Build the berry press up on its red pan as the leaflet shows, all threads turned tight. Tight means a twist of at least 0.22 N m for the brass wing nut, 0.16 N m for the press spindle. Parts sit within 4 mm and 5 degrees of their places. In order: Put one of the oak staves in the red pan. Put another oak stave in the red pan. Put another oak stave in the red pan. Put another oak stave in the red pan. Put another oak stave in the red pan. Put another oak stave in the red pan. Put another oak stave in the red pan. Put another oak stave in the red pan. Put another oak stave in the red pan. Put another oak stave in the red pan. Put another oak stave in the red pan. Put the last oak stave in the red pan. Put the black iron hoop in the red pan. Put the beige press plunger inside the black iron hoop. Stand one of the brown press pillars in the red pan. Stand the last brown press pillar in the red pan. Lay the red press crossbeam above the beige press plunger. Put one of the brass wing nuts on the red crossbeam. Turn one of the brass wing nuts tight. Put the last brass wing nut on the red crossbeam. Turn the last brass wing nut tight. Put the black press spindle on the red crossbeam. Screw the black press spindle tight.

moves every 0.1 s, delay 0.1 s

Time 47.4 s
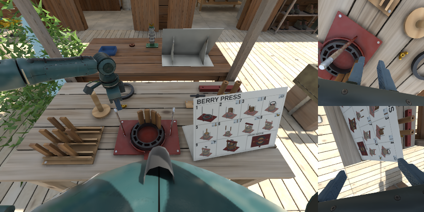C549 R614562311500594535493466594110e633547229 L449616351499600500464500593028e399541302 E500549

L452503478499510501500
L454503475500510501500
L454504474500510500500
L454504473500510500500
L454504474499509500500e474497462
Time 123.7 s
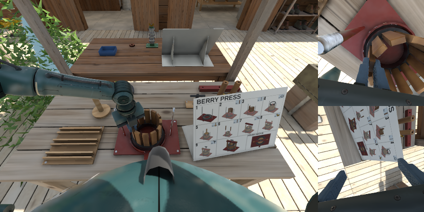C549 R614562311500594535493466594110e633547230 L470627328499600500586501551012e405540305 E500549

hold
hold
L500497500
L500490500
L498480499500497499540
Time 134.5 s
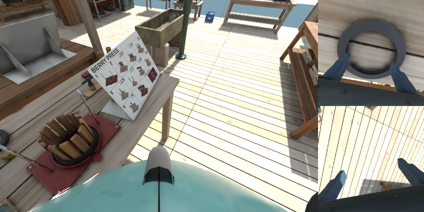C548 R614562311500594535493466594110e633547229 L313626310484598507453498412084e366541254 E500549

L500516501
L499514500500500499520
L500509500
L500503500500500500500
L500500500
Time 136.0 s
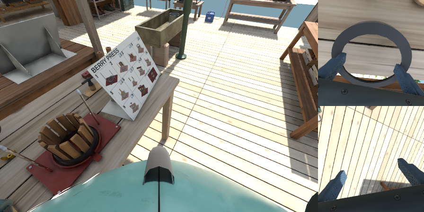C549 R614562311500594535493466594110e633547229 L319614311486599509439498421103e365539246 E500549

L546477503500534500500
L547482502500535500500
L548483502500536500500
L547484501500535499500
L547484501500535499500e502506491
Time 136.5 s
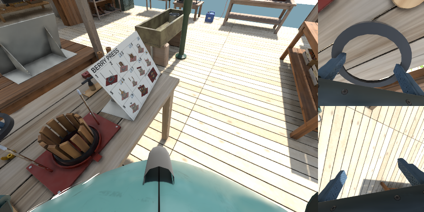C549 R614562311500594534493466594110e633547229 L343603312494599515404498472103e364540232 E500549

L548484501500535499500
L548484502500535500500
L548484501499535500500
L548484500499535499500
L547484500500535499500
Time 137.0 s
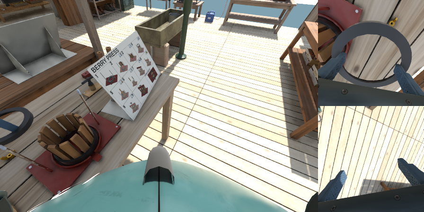C549 R614562311500594534493466594110e633547229 L367595313504599514406499534103e365541229 E500549

L547484500500535499500
L547483500500535500500
L547483500500535500500
L546483500500534499500
L545484499500534499500
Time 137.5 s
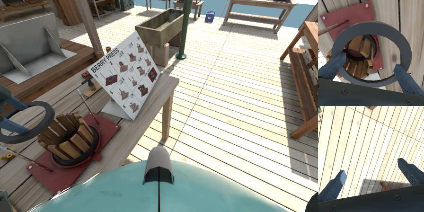C549 R614562311500594534493466594110e633547229 L392587313513599508446500584103e364539235 E500549

L543487499500532500500
L538493499500529500500
L527508500500521500500
L516521500500512499500
L507524499500505499500
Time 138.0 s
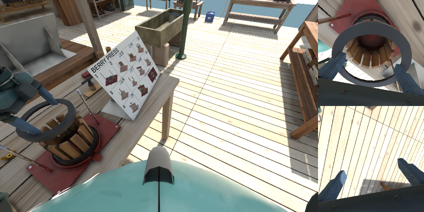C549 R614562311500594534493466594110e633547229 L411586313516599500493501600103e365536247 E500549

L502518499
L500509500
hold
hold
hold
L500502500
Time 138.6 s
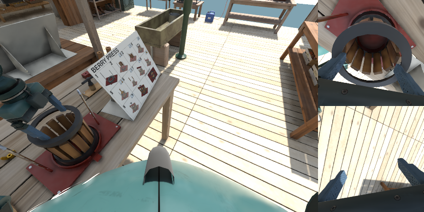C549 R614562311500594535493466594110e633547229 L412593313517599500496501600103e365536248 E500549

L500507500
L501509499
L501508499
L500507499
L500506500500500501500
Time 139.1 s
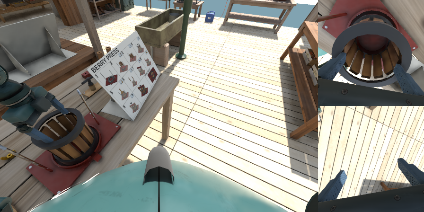C549 R614562311500594535493466594110e633547229 L412597313517599500496501600103e365537248 E500549

L500505500
L500504500
L500502500
hold
hold
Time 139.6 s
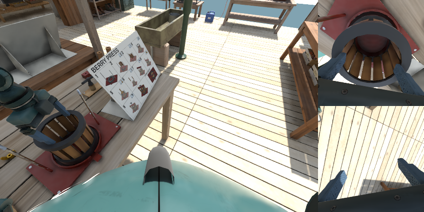C549 R614562311500594535493466594110e633547229 L412600313516599500496501600103e365537248 E500549

L500499500500500500490
L500499500500500500490
L500499500500500500490
L500500499500500500495
L500499499
L500493500
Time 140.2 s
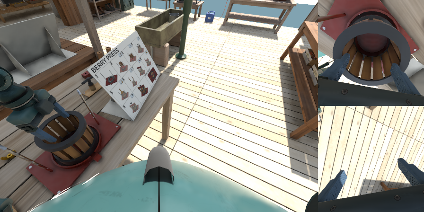C549 R614562311500594535493466594110e633547229 L412600313516599500496501600088e365537248 E500549

L499486500500500500468
L497475498
L492468495499498501500
L480473488499496503500
L467484480498493505500
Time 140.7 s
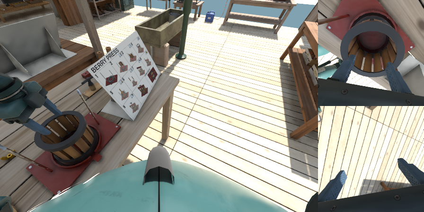C549 R614562311500594535493466594110e633547229 L411590312515599500495501600061e365536246 E500549

L458492474497492507500
Re499500500 L455496473497491508500e500512465
L453497472497490508500
L453497472498491508500
L452498470497491509500
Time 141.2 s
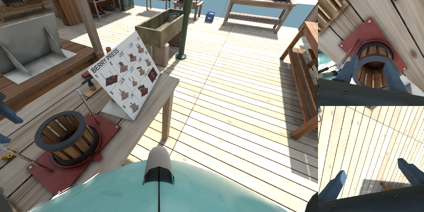C549 R614562311500594534493466594110e633547229 L389584299504600497479503598056e365541229 E500549

L453497471497490508500
L453497471497490508500e506499472
L452497472497490509500e506491474
L452497471497491509500e507484474
L453496471498491508500e508480476
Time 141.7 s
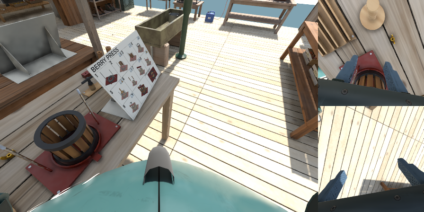C549 R614561311500594535493465594110e633547230 L364582283490599492462504592056e368541214 E500549

L454497471498491508500e507485479
L456500473498491508500
L467511480498493506500
L478520487498495504500
L489522494
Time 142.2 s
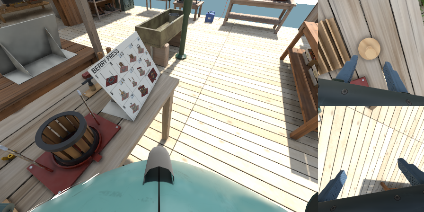C548 R614563311500594534493466594110e633548229 L342584269479597486448502585056e372537204 E500549

L497518498
L500510500
hold
hold
hold
L500500500
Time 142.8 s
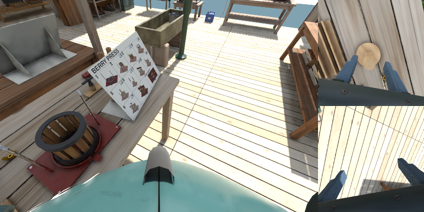C549 R614563311500594535493466594110e633548229 L339591267478596484446502584056e372536203 E500549

L500501500
L501505500
L502511501501500501500
L502517501
L502521501e500502500
L501522500e499505501
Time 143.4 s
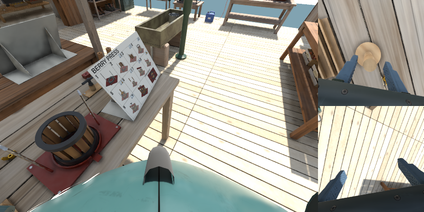C548 R614563311500594535493466594110e633547229 L340596267477596485446500584056e372536203 E500549

L500521500
L500518500
L500515500500500500460
L500508500500500500460
L500502500500500500460
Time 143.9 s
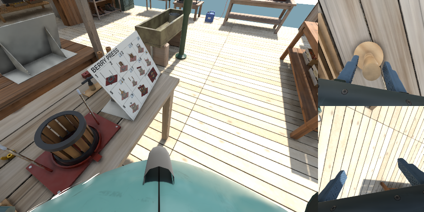C549 R614562311500594535493466594110e633547230 L340605267477596485446500584048e371536204 E500549

L500500499500500500460
L500500500500500500466
L500500500
L500499500
L500493500
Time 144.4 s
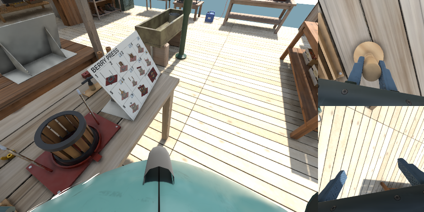C549 R614562311500594535493466594110e633547230 L340605267477596485446501584030e371536204 E500549

L501485501500502500500
L506472505500508500500
L511463511500515500500
L517465518500523500500e500502499
L522472523500530500500
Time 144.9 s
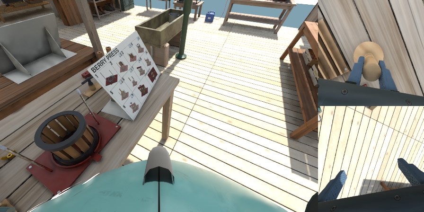C548 R614562311500594535493466594110e633547230 L343593271475596488460501592030e372535203 E500549

L525476525500534500500
L526477525500535500500
L526478525500534500500
L526478525500534500500e495504512
L526478526500534500500e494506514
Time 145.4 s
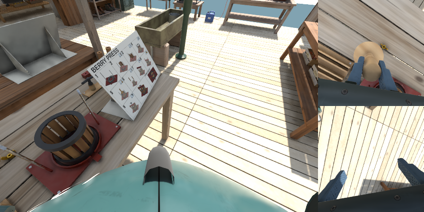C548 R614562311500594535493466594110e633547230 L356581284474596504521501598030e371535206 E500549

L526478525500534500500
L526478525500534500500
L527477525500534500500
L527477524500534500500
L527478524500534500500
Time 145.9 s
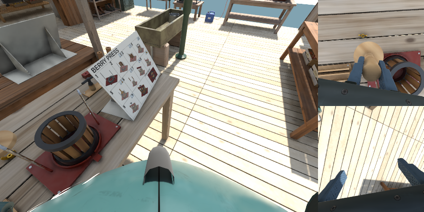C549 R614562311500594535493466594110e633547230 L370569298482597518574502567030e367537215 E500549

L526479523500532500500
L524481521500529500500
L518485515501522500500
L511490509501514500500
L505495504500507500500
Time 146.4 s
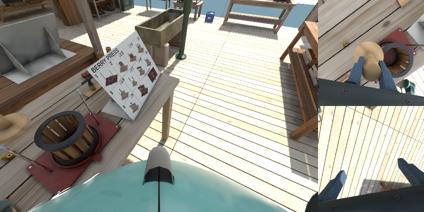C549 R614562311500594534493466594110e633547229 L382560308493597524597501522030e365536228 E500549

hold
hold
hold
hold
B501499504
B502497511
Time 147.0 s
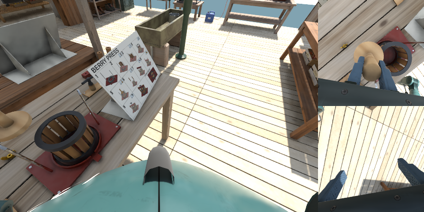C549 R614562311500594535493466594110e633547229 L383559309494597524598501519030e365536229 E500549

B503494519
B504492526
B506490533
B507488540
B508486547
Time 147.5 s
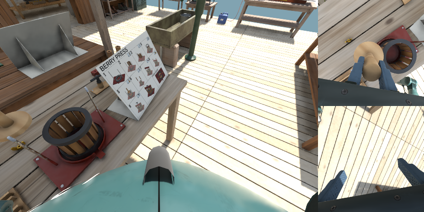C548 R614562311500594535493466594110e632547227 L383559309494597524598501519030e364536231 E500549

B510484554
B511483559
B512481565
B512480569
B513478574
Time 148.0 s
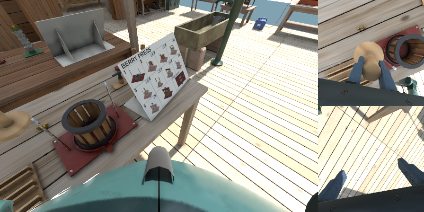C549 R614562311500594534493466594110e632547225 L383559309494597524598501519030e364536232 E500549

B514477577
B515476581
B516476583
B516476585
B516475586
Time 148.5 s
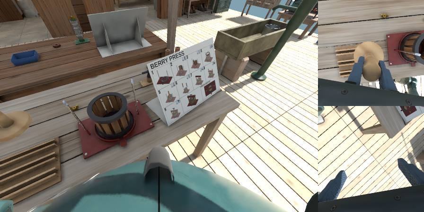C548 R614562311500594534493466594110e632547225 L383559309494597524598501519030e363536233 E500549

B516475586
B516476585
B516476585
B515476582
B515477580
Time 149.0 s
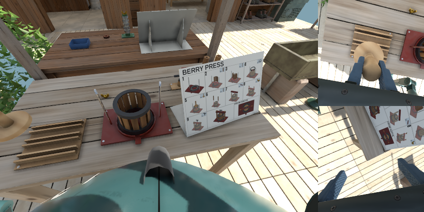C549 R614562311500594534493466594110e632547225 L383559309494597524598501519030e364536233 E500549

B514478577
B514479573
B512480568
B511481564
B510483558
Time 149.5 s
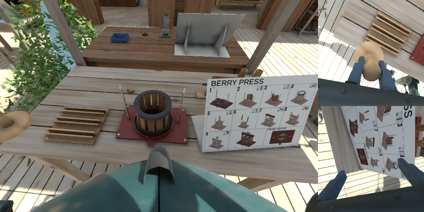C549 R614562311500594534493466594110e632547226 L383559309494597524598501519030e364536232 E500549

B510485552
B508487545
B507488538
B505490531
B504493524
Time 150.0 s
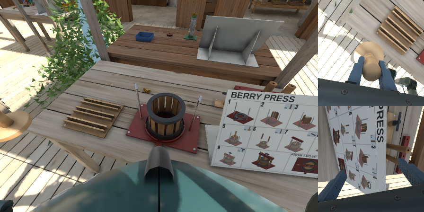C548 R614562311500594534493466594110e632547228 L383559309494597524598501519030e364536231 E500549

B503495517
B502497509
hold
hold
hold
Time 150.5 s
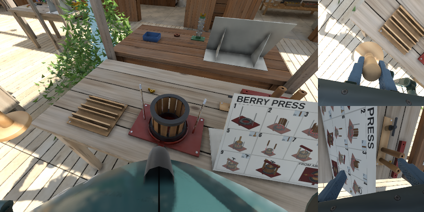C549 R614562311500594534493466594110e633547230 L383559309494597524598501519030e364536229 E500549

hold
hold
L507499500
L516499501
L530498502
L542498503
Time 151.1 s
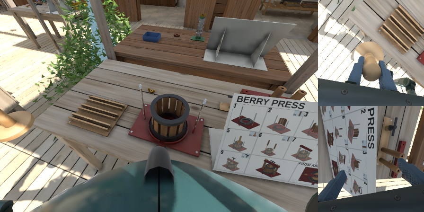C548 R614562311500594535493466594110e633547230 L386559309494597524598501519030e365536231 E500549

L550498504
L553498504
L555498504
L554497504
L554497504500499499500e514492552
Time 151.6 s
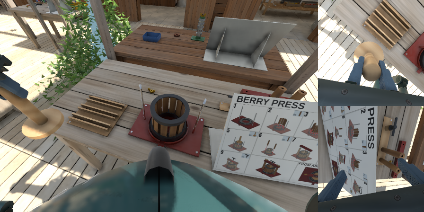C549 R614562311500594535493466594110e633547230 L412558311494597525598501519030e365534249 E500549

L554498504e519490553
L554498504e525488554
L554498505e529481550
L554497507e533472544
L553497509e537473541
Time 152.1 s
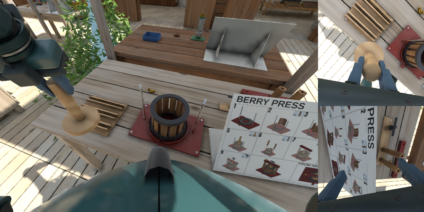C549 R614562311500594535493466594110e633547229 L441557314494597525598501520030e376528278 E500549

L553497512e541475538
L552498515e544477534
L551498519e545483531
L550497521e547488528
L550498522e548490524
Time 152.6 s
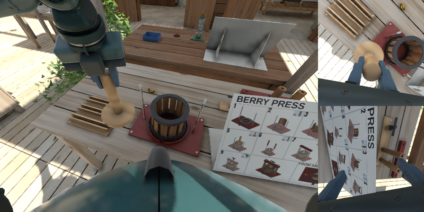C549 R614562311500594535493466594110e633547230 L469556321494597525598501520030e398516298 E500549

L550497522500499499500
L550497523
L549498523
L547500522
L542504520
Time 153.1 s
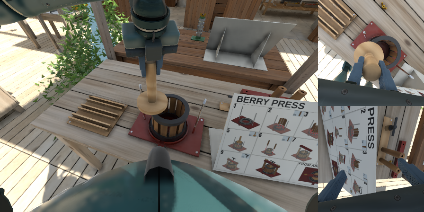C549 R614562311500594534493466594110e633547229 L495555333494597524598501521030e425512308 E500549

L530517515
L517528509
L506527504e503510503
L501519501e500507502
L499509500e499504501
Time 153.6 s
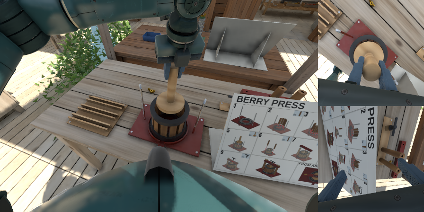C549 R614562311500594534493466594110e633547229 L509565339494597524598501521029e438517312 E500549

L499503500500500500500
hold
hold
L500504500
L500509500501500500500
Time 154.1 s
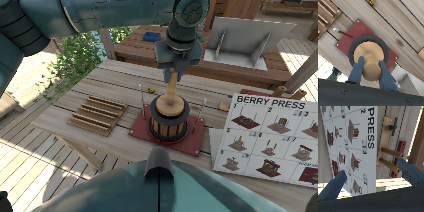C549 R614562311500594535493466594110e633547230 L509567339494597525598500521029e438518312 E500549

L500515500
L499519500
L499529500
L500537500
L500541500
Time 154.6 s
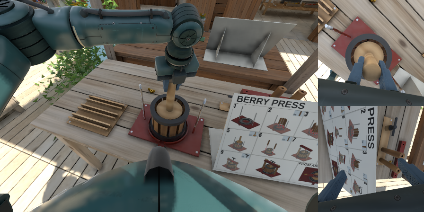C549 R614562311500594535493466594110e633547230 L509579339494596526598500521029e437523313 E500549

L501538499
L500528499e501511501
L500518500
L500512500
L500511500
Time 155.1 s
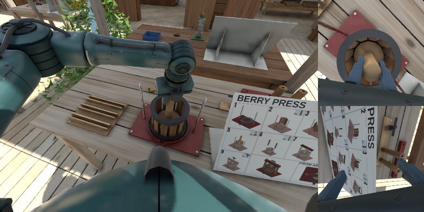C549 R614561311500594535493465594110e633547230 L509594339494596526598500521029e438530314 E500549

L500512500
L500514500
L500514500
L500512500
L500506500
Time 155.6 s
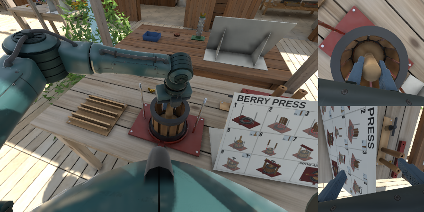C549 R614561311500594535493466594110e633547230 L509601339494596526598500521030e438534315 E500549

hold
hold
L500500499500500500527
hold
hold
hold
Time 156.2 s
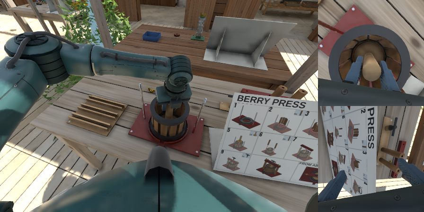C549 R614561311500594535493466594110e633547230 L509602339494596526598500520040e438535315 E500549

hold
hold
R500500501500501500460 L500499500
R502500505499504501460 L500492500
R504500511498509502460 L500483500
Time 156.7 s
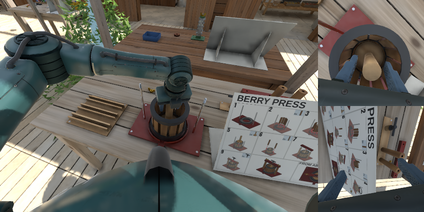C548 R614561311500594535494466594107e633547230 L509602339494596526598500521057e438535315 E500549

R506500521497518504460 L499469500
R509500530495525506463 L496459500500499500500
R511501536494530507500 L485461497500495499500
R511502539494532508500 L471470493501491497500e470482495
R511504539496533508500 L457480490501488496500e454486491
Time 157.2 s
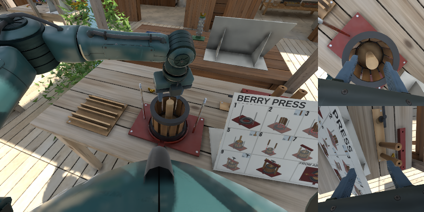C548 R618562323503596527529474592062e634537241 L506586338494596526597500523057e434527314 E500549

R511506538497533508500 L450487489501486495500
R511510538497533509500 L447492488501484494500
R510513539498534510500 L446492488501483494500
R509517538500534510500e489487531 L445492487501484495500
R509520535501532509500 L446491487501484495500
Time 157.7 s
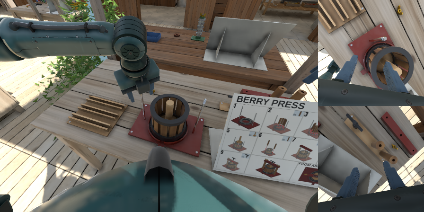C549 R624567343501598518580489559052e630527260 L481579332497596528587489548057e408525306 E500549

R509526530502527508500 L445491487500484495500
R506534523501521506500 L445492487500484495500e452502458
R504530513501512503500 L446492488501484495500
R501521504 L446491488501484495500
R500510500 L445491487501484495500
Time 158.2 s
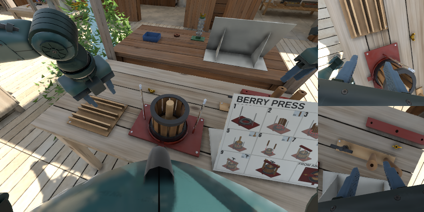C549 R627581357497598519598499520052e625526272 L452575326498596529569480570057e382527285 E500549

R500503500 L446491487501484495500
L446492488501484495500
L446491488501484495500
L446491487501484495500
L446491488501484495500
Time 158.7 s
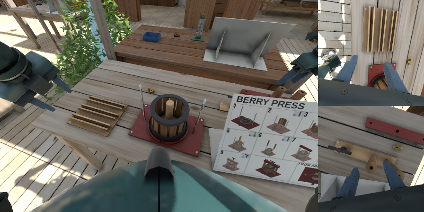C549 R628584357497598520598499519052e626527271 L423570319499595531543473586057e366533255 E500549

L446491488501484495500
L447491488501485495500
L448492488501485495500e503513463
L452493489501486495500e503513471
L465494492501489497500
